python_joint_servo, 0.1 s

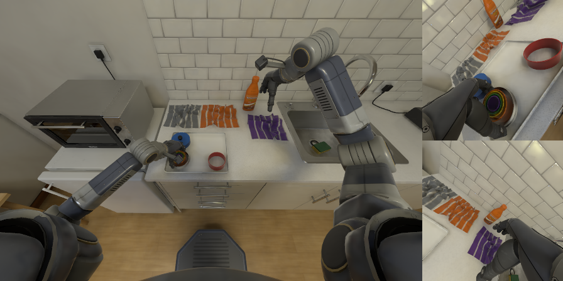R joints 37 77 -50 90 50 -98 32, 577 -215 1210, 0 0 -100, 100 0 0, 96, tips 15 -12 123, 21 106 124, 4 106 125, -13 107 122, -28 104 102. L joints 66 48 -96 109 34 -64 24, 467 161 953, 0 0 -100, -94 35 0, 82, tips 15 2 124, 24 -95 125, 7 -94 125, -10 -40 62, -22 -39 56. Torso joints 685. Base. Head 0 52. Camera 110 0 1540, 62 0 -78, 0 -100 0
right.servo_j([0.654, 1.350, -0.877, 1.564, 0.864, -1.716, 0.554])
right.gripper.move(0.096)
right.move_thumb(0.015, -0.012, 0.123)
right.move_index(0.021, 0.106, 0.124)
right.move_middle(0.004, 0.106, 0.125)
right.move_ring(-0.013, 0.107, 0.122)
right.move_little(-0.028, 0.104, 0.102)
left.servo_j([1.150, 0.835, -1.676, 1.895, 0.587, -1.114, 0.419])
left.gripper.move(0.082)
left.move_thumb(0.015, 0.002, 0.124)
left.move_index(0.024, -0.095, 0.125)
left.move_middle(0.007, -0.094, 0.125)
left.move_ring(-0.010, -0.040, 0.062)
left.move_little(-0.022, -0.039, 0.056)
torso.move(0.685)
base.move(0.000, 0.000, 0.000)
head.move(-0.001, 0.900)

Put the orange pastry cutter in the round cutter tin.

left.gripper.move(0.081)
left.move_thumb(0.015, 0.001, 0.124)
left.move_index(0.023, -0.095, 0.125)
left.move_middle(0.007, -0.095, 0.125)
left.move_ring(-0.010, -0.040, 0.065)
left.move_little(-0.021, -0.039, 0.059)
